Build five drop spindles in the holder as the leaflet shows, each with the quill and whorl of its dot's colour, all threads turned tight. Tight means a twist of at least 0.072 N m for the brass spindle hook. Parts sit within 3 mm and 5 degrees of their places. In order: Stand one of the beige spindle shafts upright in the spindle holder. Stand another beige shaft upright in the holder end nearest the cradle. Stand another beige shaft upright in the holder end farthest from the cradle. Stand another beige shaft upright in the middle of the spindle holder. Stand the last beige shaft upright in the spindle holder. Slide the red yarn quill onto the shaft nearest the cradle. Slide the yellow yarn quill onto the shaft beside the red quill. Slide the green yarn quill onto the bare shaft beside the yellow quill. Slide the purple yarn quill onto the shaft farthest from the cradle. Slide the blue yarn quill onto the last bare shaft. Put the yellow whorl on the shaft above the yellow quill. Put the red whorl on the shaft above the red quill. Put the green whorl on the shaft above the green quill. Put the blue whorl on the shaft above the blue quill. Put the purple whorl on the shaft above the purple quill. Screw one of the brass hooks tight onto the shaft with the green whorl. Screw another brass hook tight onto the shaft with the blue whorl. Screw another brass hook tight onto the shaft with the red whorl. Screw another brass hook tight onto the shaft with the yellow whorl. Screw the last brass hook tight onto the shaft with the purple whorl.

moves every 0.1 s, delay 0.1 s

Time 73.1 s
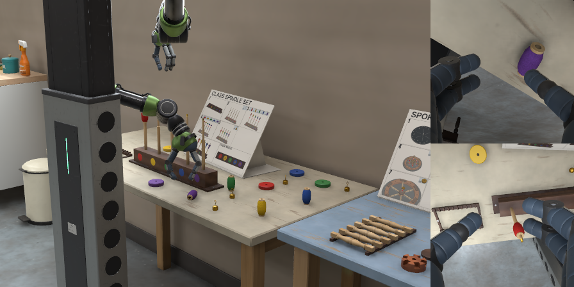C515 R449587883507600496567493426041t500470646i512528647m488529647e467541786 L474665759494592462599500485044t500531645i512470647m488470647e381579786

B481500500
B467500500
B455500500
B446500500
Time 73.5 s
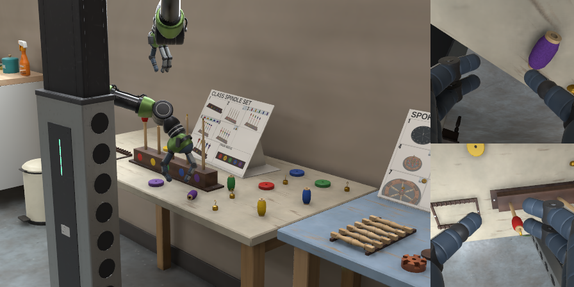C515 R444588877506600495567492426041t500470646i512528647m488529647e462541781 L469665753494592461599500485044t500531645i512470647m488470647e376579781

B439500499
B435500499
L502500500 B436500500
B440500500
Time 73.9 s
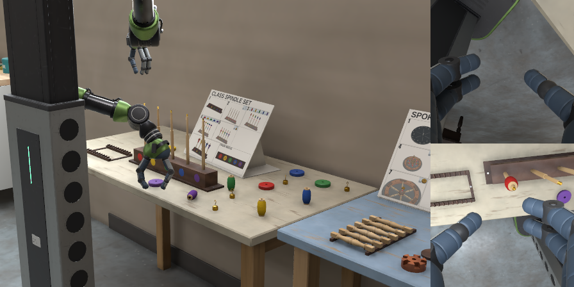C515 R425587856507600496567493426041t500470646i512528647m488529647e445541763 L450665733494592462599500485044t500531645i512470647m488470647e359579763

B446500500
B455500500
B466500500
B480500500
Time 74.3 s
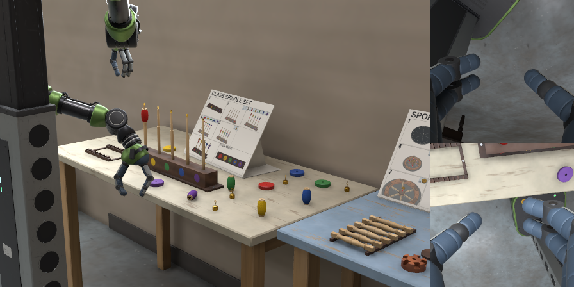C515 R410587841507600496567493426041t500470646i512528647m488529647e429541746 L435664717495592462599500485044t500531645i512470647m488470647e344579746

B492498500
B500489500
B501474500
L503500498500500501500 B501459500
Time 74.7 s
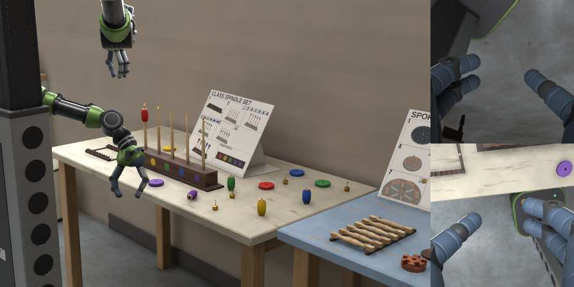C515 R409588838507600496567492426041t500470646i512528647m488529647e427541741 L435664714495592461599499485044t500531645i512470647m488470647e341579741

L503500494 B500448500
B499442499
B499442499
B499448500
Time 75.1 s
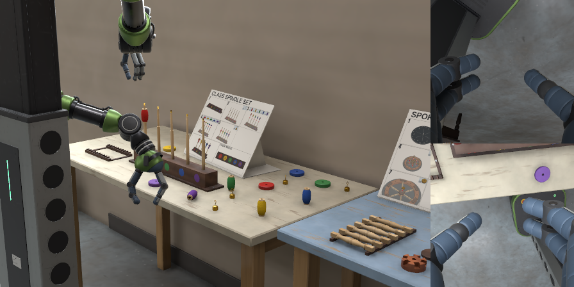C515 R427587821506600496567493426041t500470646i512528647m488529647e442542727 L452665698494592462599500485044t500531645i512470647m488470647e357579728

B500459500
B500474500
hold
hold
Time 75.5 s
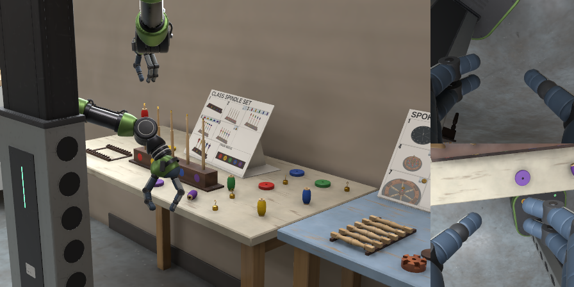C515 R439587810506600496567493426041t500470646i512528647m488529647e455540715 L464665687493592462599501485044t500531645i512470647m488470647e369579715

hold
hold
hold
hold
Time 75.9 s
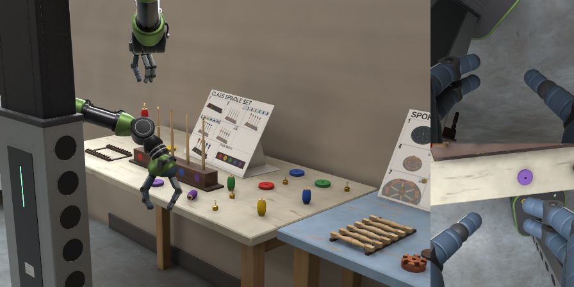C515 R436588813507600496567492426041t500470646i512528647m488529647e455541715 L461665689494592461599500485044t500531645i512470647m488470647e369579715

hold
hold
hold
hold
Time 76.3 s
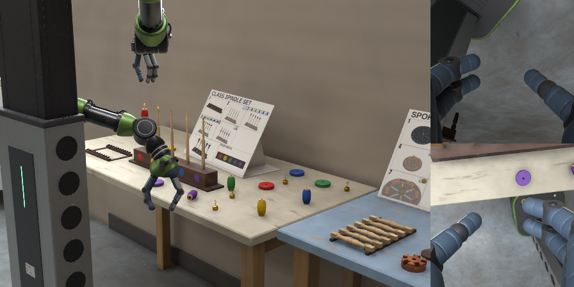C515 R438587811506600496567493426041t500470646i512528647m488529647e455541715 L463665688494592462599500485044t500531645i512470647m488470647e370579715

hold
hold
hold
R501502498 L501503498
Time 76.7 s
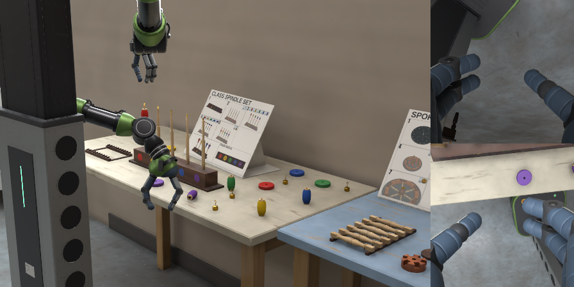C515 R437587812507600496567493426041t500470646i512528647m488529647e455541715 L462665688494592462599500485044t500531645i512470647m488470647e369579715

R500509498e500508501 L500509499e501509500
R500516499e500517501 L500517499e500518500
R499521499e500524501 L499522499e499524500
R500518499e500521501 L500519499e499522500
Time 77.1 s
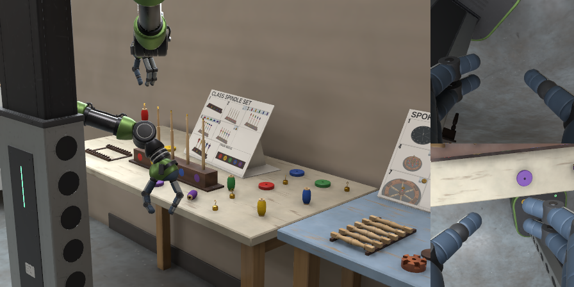C515 R438592812507600496567493426041t500470646i512528647m488529647e455543715 L462669688494592462599500485044t500531645i512470647m488470647e370581715

R500511498 L500512499
hold
hold
hold
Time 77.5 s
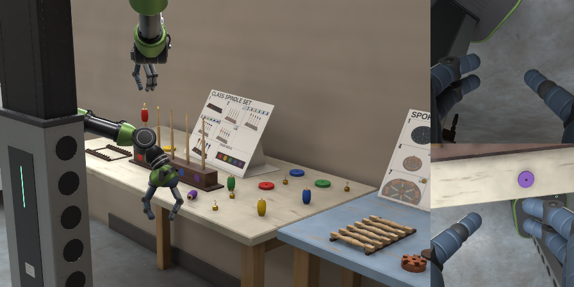C515 R437595812507600496567493426041t500470646i512528647m488529647e455549715 L462673688494592462599500485044t500531645i512470647m488470647e369587715

hold
R500499499
hold
L501499501501503499500
L502498503502506497500
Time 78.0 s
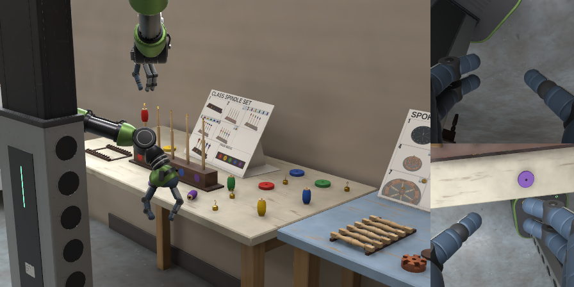C515 R437595812507600496567493426041t500470646i512528647m488529647e455549715 L462673688494592462599500485044t500531645i512470647m488470647e369587715

L503497506503512494500
L504497509504516493500
L504497512504519492500
L505497513505521491500
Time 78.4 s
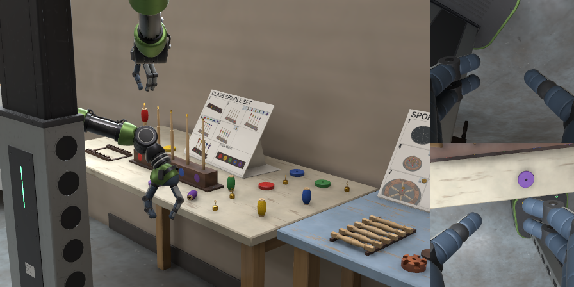C515 R437595812507600496567493426041t500470646i512528647m488529647e455549715 L463672690495594465596496473044t500531645i512470647m488470647e370587715

L505497513505522491500
L505497513506522492500
L505497513506522493500
L505497513506522493500
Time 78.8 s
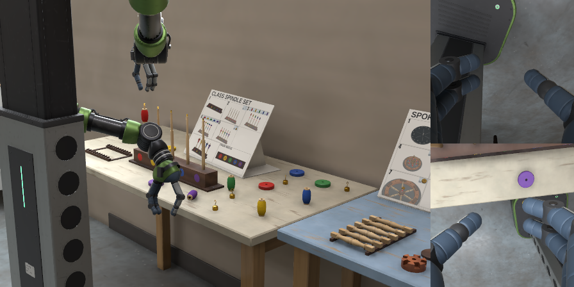C515 R437595812507600496567493426041t500470646i512528647m488529647e455549715 L465671695496596472586488449044t500531645i512470647m488470647e372587714

L505497513505522493500
L505497513506522494500
L504497513506522494500
L505497513506522495500
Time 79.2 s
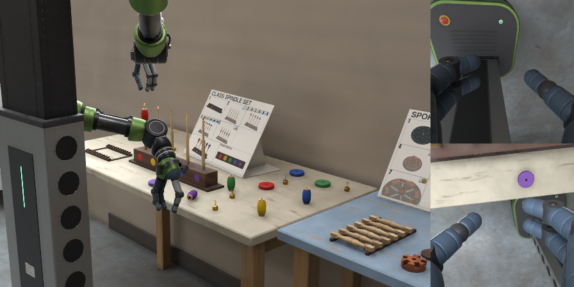C515 R437595812507600496567493426041t500470646i512528647m488529647e455549715 L467670701498598479568486428044t500531645i512470647m488470647e376587714

L505497513506522495500
L505497513506522496500
L505497513507523496500
L505497513507523496500
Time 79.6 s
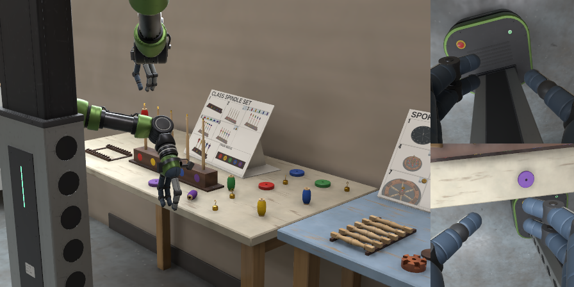C515 R437595812507600496567493426041t500470646i512528647m488529647e455549715 L468669706500599487546488412044t500531645i512470647m488470647e380588714

L505497513507523497500
L505496513507522497500
L505497513507522498500
L505497513507522498500
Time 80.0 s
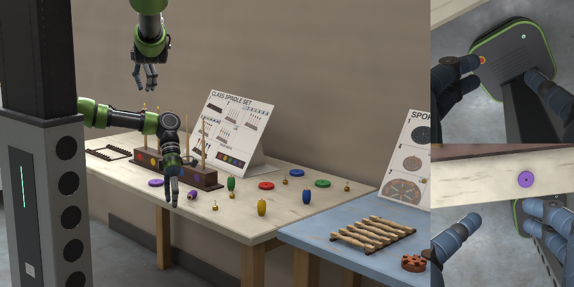C515 R437595812507600496567493426041t500470646i512528647m488529647e455549715 L470668711502600495519495402044t500531645i512470647m488470647e385588715

L505497513507523499500
L504497513507523499500
L505496513507523500500
L505497513507522500500
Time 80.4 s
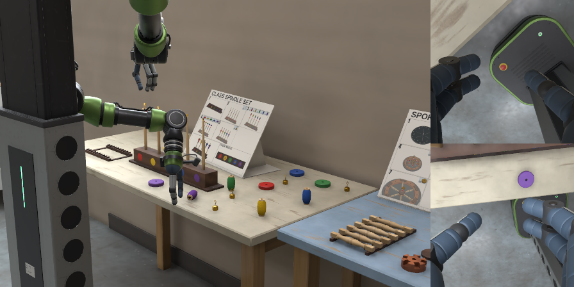C515 R437595812507600496567493426041t500470646i512528647m488529647e455549715 L472667716504600502492503400044t500531645i512470647m488470647e390587716

L506496513508522500500
L505497512508522501500
L505497512508523501500
L505497513508523502500
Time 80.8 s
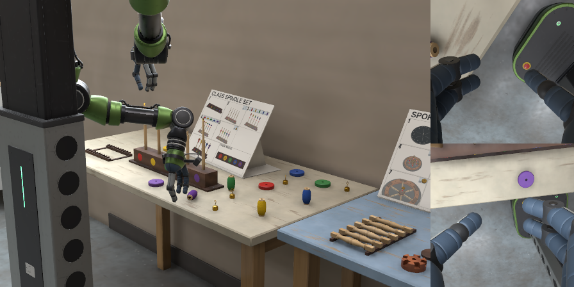C515 R437595812507600496567493426041t500470646i512528647m488529647e455549715 L473667721506599510465511407044t500531645i512470647m488470647e394587717

L504497513508522502500
L505497513508522503500
L504497512508522503500
L505496513508522503500
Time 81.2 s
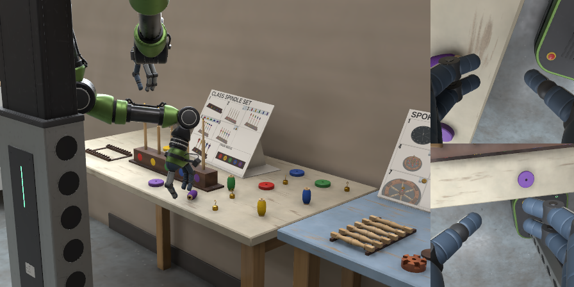C515 R438595812507600496567493426041t500470646i512528647m488529647e455549715 L475666726507598517441518421044t500531645i512470647m488470647e399586717

L505496513509522504500
L505497513509522504500
L505497512509522505500
L504497513509521505500
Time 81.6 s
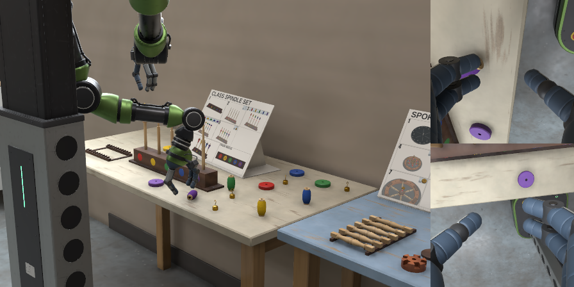C515 R437595812507600496567493426041t500470646i512528647m488529647e455549715 L477665731509596525422522442044t500531645i512470647m488470647e403585717

L504497512509521506500
L504497512509521506500
L505497512509521506500
L505497513509521506500
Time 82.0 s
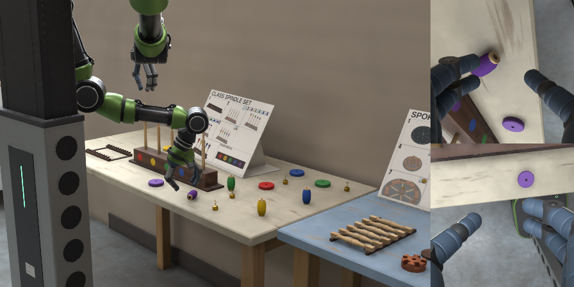C515 R438595812507600496567493426041t500470646i512528647m488529647e455549715 L478664736510594532408521466044t500531645i512470647m488470647e406585717

L504497513509521507500
L504497513509521508500
L504497512509520508500
L504498512509520509500
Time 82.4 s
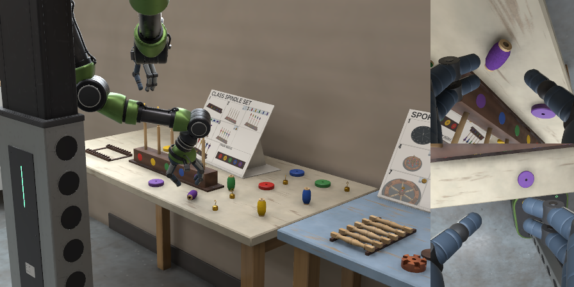C515 R438595812507600496567493426041t500470646i512528647m488529647e455549715 L480663742511591539401515493044t500531645i512470647m488470647e408584716

L504499511509518508500
L503502510508516508500
L502505507506512506500
L501508505504509504500
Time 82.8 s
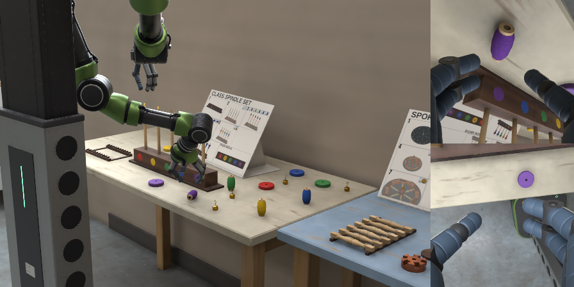C515 R438595812507600496567493426041t500470646i512528647m488529647e455549715 L481663746512588546401505516044t500531645i512470647m488470647e411583715

L501507502503505502500
hold
hold
L499500499500500500500
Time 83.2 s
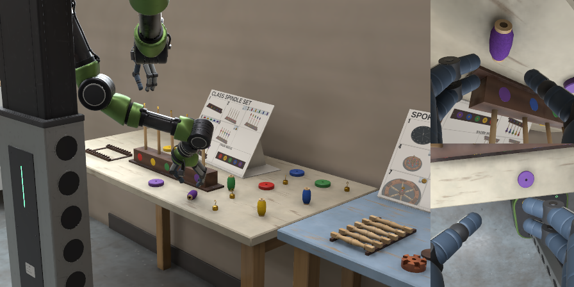C515 R438595812507600496567493426041t500470646i512528647m488529647e455549715 L482665748512587548403500524044t500531645i512470647m488470647e413583715

hold
L500501499
L502513500
L504527502
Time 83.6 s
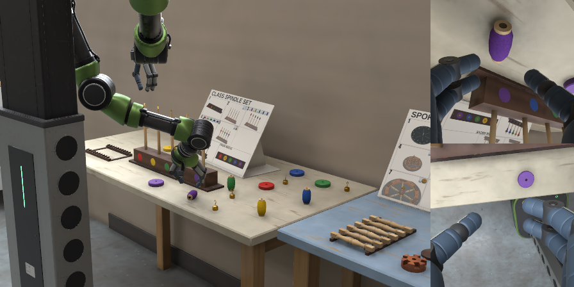C515 R437595812507600496567493426041t500470646i512528647m488529647e455549715 L481666748512587548403500524044t500531645i512470647m488470647e413583715

L503533502
L502528501
L500517499
hold
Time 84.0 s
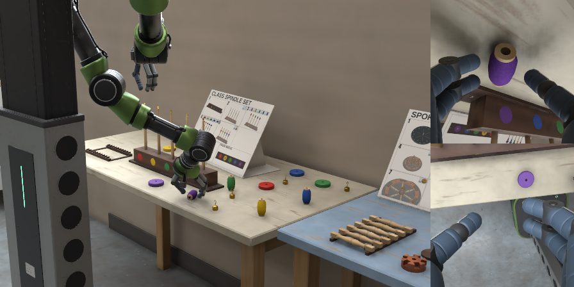C515 R438595812506600496567493426041t500470646i512528647m488529647e455549715 L483676749512587548403500524044t500531645i512470647m488470647e421580715

hold
L499501499t500497500i500503500m500503500
Lt500496500i500505500m500505500
Lt500496500
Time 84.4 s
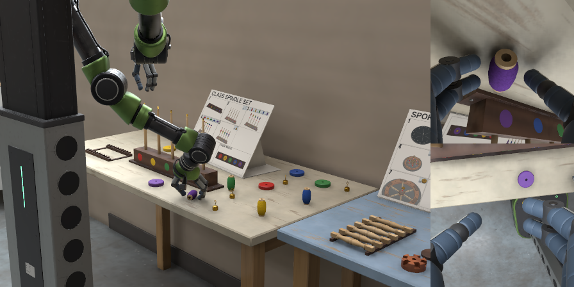C515 R437595812507600496567493426041t500470646i512528647m488529647e455549715 L483677749512587548403500524042t500530645i512471646m488471647e422579715

Lt500496500m500505500
Lt500496500i500505500m500505500
Lt500496500m500505500
Lt500496500i500499500m500505500
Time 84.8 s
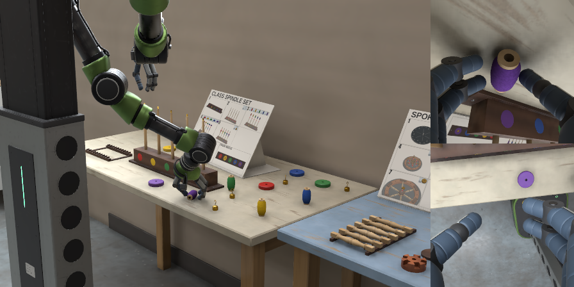C515 R438595812506600496567493426041t500470646i512528647m488529647e455549715 L483677748513587548403501524033t500525645i512473646m488477647e422579715

Lt500496500i500499500m500505500
Lt500496500m500505500
Lt500496500m500505500
Lt500498499i500502500m500502499
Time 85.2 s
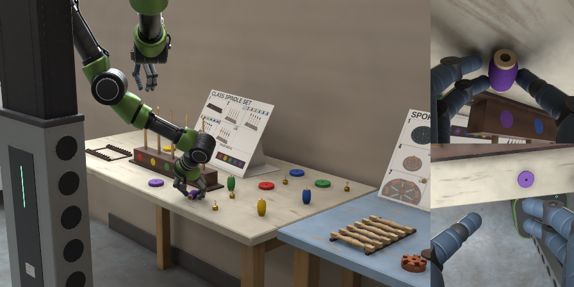C515 R437595812507600496567493426041t500470646i512528647m488529647e455549715 L483677749512587548403501524027t500521645i512472646m488481647e422579715

Lt500493497i500507499m500506497
Lt500488495i500511498m500511496
Lt500488496i500512498m500512496
Lt500488496i500508498m500513495
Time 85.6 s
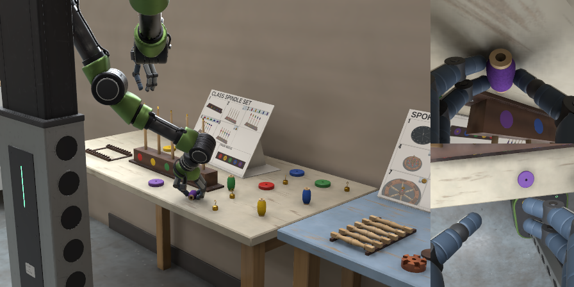C515 R438595812506600496567493426041t500470646i512528647m488529647e455549715 L483677749512587548403500524021t500518644i512478645m488482646e422579715

Li500505499m500514495
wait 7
L499492499
L499485499
L499482499t500492498i500504499m500512496
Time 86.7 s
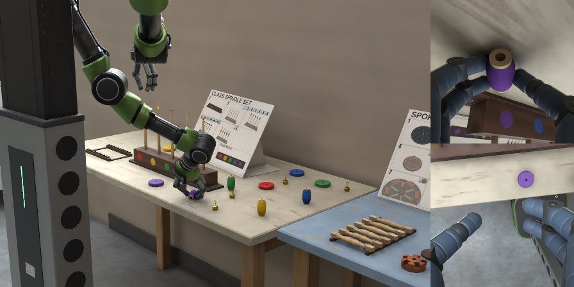C515 R438595812506600496567493426041t500470646i512528647m488529647e455549715 L483677749512587548403500524020t500517644i512478645m488482646e422579715

L499485499t500494499i500503500m500510497
L499490499
Lt500493498i500503499
L500498499t500491497i500504499m500510497
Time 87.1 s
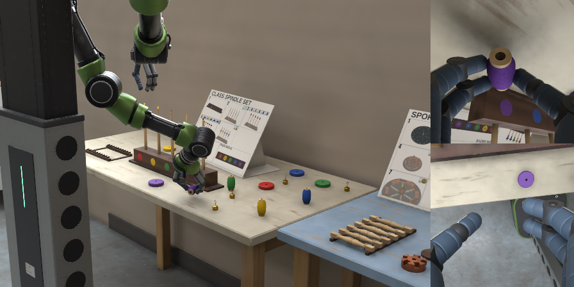C515 R437595812507600496567493426041t500470646i512528647m488529647e455549715 L482671748512587548403500524021t500518645i512478646m488483646e418581715

hold
hold
L500491499499499497500
L499483500497496494500
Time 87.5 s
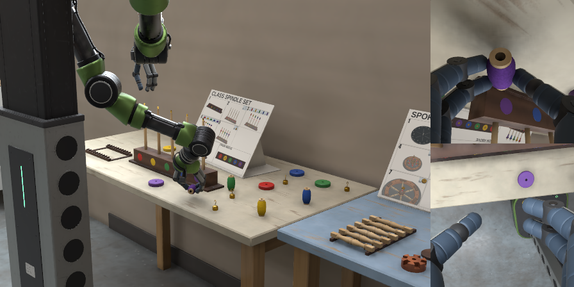C515 R438595812506600496567493426041t500470646i512528647m488529647e455549715 L483671749512587548403500524020t500518645i512478646m488483646e417581715

L498480500494493490500
L498484500491490487500
L499490500489489485500
L499493501489488484500
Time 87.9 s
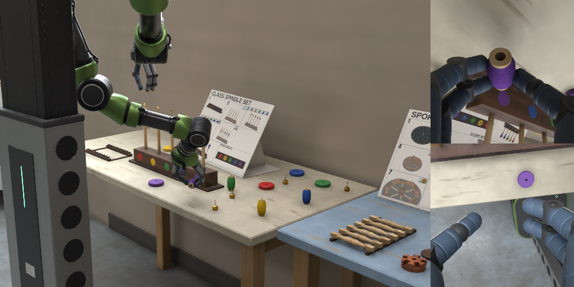C515 R437595812506600496567493426041t500470646i512528647m488529647e455549715 L482666749517588544402511517020t500518645i512478646m488483646e409584716

L499495501488488485500
L499496500488487485500
L499497500487487486500
L499498500487487486500
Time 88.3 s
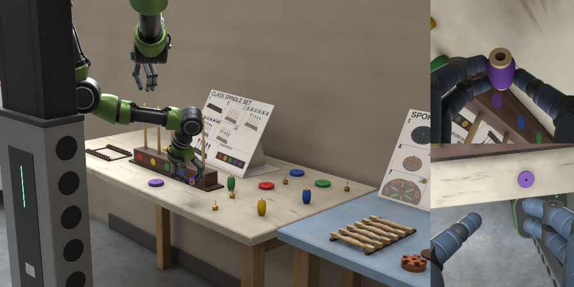C515 R438595812506600496567493426041t500470646i512528647m488529647e455549715 L482664749528590534405530500020t500518645i512478646m488483646e401586717

L499498500487488486500
L499499500487488486500
L499499500486488487500
L498500500485488487500
